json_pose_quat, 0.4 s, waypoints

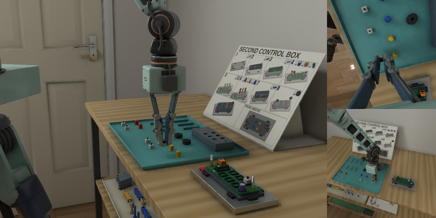R 472 142 60, 0 0 -100, 81 59 0, 11. Base. Camera 708 -655 338, -28 93 -24, 96 29 0
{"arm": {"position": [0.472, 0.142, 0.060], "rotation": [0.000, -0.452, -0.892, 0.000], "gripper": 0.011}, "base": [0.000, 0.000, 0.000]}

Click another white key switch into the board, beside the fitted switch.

{"arm": {"position": [0.603, 0.063, 0.100], "rotation": [0.000, -0.448, -0.894, 0.000], "gripper": 0.000}}
